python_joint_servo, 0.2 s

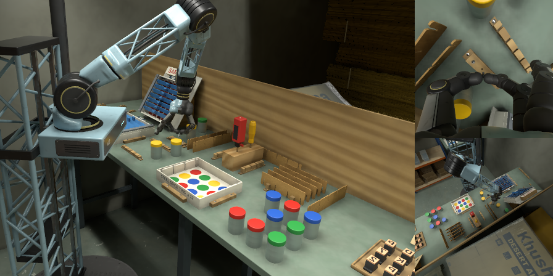R joints -16 52 51 114 -53 49 -75, 378 469 56, -7 -7 -99, -99 9 6, 1, tips 0 -15 158, 30 104 172, 0 10 160, -30 100 174. Torso joints 564. Base. Camera 480 -1136 672, 2 93 -37, 100 0 6
arm.servo_j([-0.287, 0.907, 0.893, 1.994, -0.931, 0.850, -1.312])
arm.gripper.move(0.001)
arm.move_thumb(0.000, -0.015, 0.158)
arm.move_index(0.030, 0.104, 0.172)
arm.move_middle(0.000, 0.010, 0.160)
arm.move_ring(-0.030, 0.100, 0.174)
torso.move(0.564)
base.move(0.000, 0.000, 0.000)

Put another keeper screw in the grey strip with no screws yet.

arm.servo_j([-0.288, 0.909, 0.892, 1.993, -0.931, 0.851, -1.313])
arm.gripper.move(0.000)
arm.move_thumb(0.000, -0.011, 0.156)
arm.move_index(0.030, 0.101, 0.173)
arm.move_middle(0.000, 0.004, 0.157)
